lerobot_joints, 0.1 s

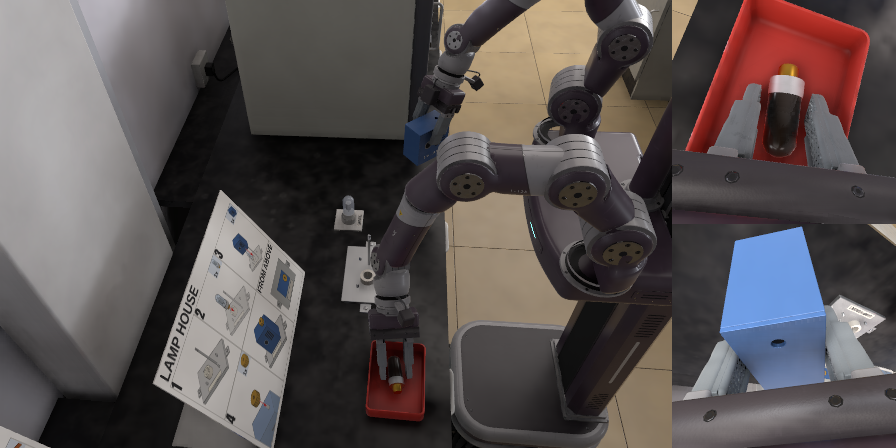R joints 13 -19 44 114 34 32 -81, 370 -193 210, 28 24 -93, -64 77 0, 58. L joints -1 40 37 86 -64 47 -23, 417 329 28, -9 66 -74, 99 14 0, 40. Torso joints 718. Base. Camera 438 856 1047, 10 -66 -74, -99 -10 -4
{"right_j1.pos": 13.1, "right_j2.pos": -18.6, "right_j3.pos": 43.9, "right_j4.pos": 114.0, "right_j5.pos": 34.2, "right_j6.pos": 32.0, "right_j7.pos": -81.0, "right_grip.pos": 62, "left_j1.pos": -1.1, "left_j2.pos": 40.0, "left_j3.pos": 37.3, "left_j4.pos": 85.9, "left_j5.pos": -64.5, "left_j6.pos": 46.9, "left_j7.pos": -22.9, "left_grip.pos": 42, "t1.pos": 718.1, "forward.pos": 0.0, "left.pos": 0.0, "turn_left.pos": 0.0}

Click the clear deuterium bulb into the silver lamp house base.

{"right_j1.pos": 13.1, "right_j2.pos": -18.6, "right_j3.pos": 43.8, "right_j4.pos": 114.0, "right_j5.pos": 34.1, "right_j6.pos": 32.1, "right_j7.pos": -80.9, "right_grip.pos": 51, "left_j1.pos": -1.1, "left_j2.pos": 40.0, "left_j3.pos": 37.3, "left_j4.pos": 85.9, "left_j5.pos": -64.4, "left_j6.pos": 46.9, "left_j7.pos": -22.9, "left_grip.pos": 42, "t1.pos": 718.2, "forward.pos": 0.0, "left.pos": 0.0, "turn_left.pos": 0.0}
